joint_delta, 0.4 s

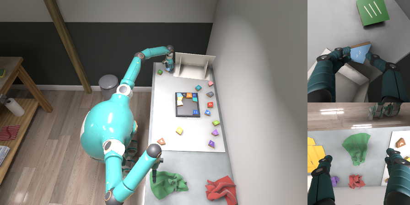R joints 155 106 -88 118 126 -115 -39, 333 -341 260, 0 0 -100, 0 100 0, 126, tips 0 -75 146, 12 74 147, -12 74 147. L joints 120 102 -117 55 -63 80 96, 426 698 36, 0 0 -100, -56 83 0, 33, tips 0 25 145, 12 -26 147, -12 -24 146. Torso joints 390. Base. Camera 368 -735 1412, -4 60 -80, 100 4 -2

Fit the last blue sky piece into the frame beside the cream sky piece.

R501501500501501499501500t500500500 L550542530556444545504485t500482494i500516495m500514496 B500500500
